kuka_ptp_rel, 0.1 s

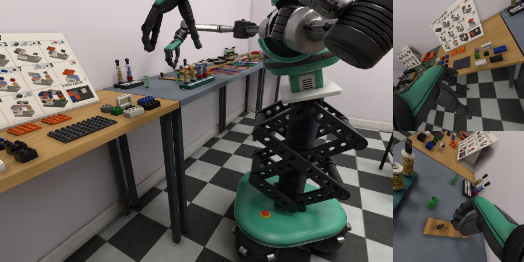R joints 106 48 -87 71 113 -65 -41, 654 -226 890, 0 0 -100, 52 85 0, 4, tips 15 37 124, 23 57 125, 6 56 125, -9 41 58, -21 41 52. L joints 120 114 -68 130 92 -89 27, 362 431 1021, -1 -1 -100, -98 -19 1, 96, tips 15 12 123, 21 -106 124, 4 -106 125, -13 -107 122, -28 -104 102. Torso joints 147. Base. Camera 139 951 1042, 29 -87 -41, -95 -30 -3

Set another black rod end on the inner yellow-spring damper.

R: PTP_REL {A1 2.02, A2 0.12, A3 -0.92, A4 1.42, A5 2.40, A6 -2.08, A7 -1.79}
R: GRIP(0.1)
L: PTP_REL {A1 -0.05, A2 0.00, A3 -0.08, A4 0.02, A5 -0.06, A6 0.07, A7 0.02}
